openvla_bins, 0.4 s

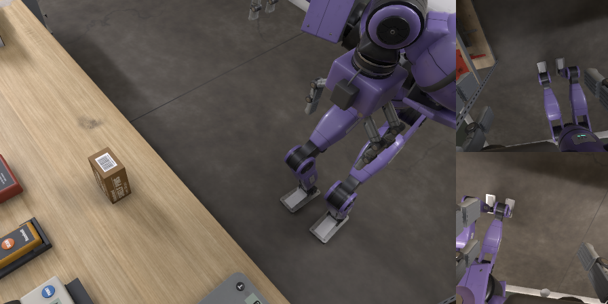R 34 -369 914, -8 60 80, -65 -64 42, 128. L 204 -33 689, -8 60 80, -65 -64 42, 128. Camera 781, 8 -60 -80

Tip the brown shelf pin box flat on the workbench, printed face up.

128 128 128 128 128 128 255 112 127 131 124 126 132 207
